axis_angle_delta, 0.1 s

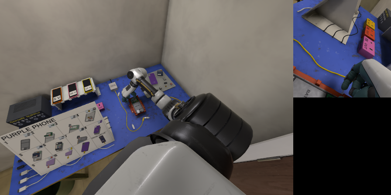R 426 -294 39, -10 2 -99, 39 92 -2, 5, tips 18 33 106, 18 62 108, 7 43 74, -10 39 65, -21 38 59. Base. Head -47 55. Camera 42 -57 717, 39 -41 -82, -73 -68 0

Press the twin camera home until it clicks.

position: 0.0 0.0 -0.8; gripper: 0.5; thumb: 0.0 0.0 0.0; index: 0.0 0.0 0.0; middle: 0.0 0.0 0.1; ring: 0.0 0.1 0.0; little: 0.0 0.1 0.1
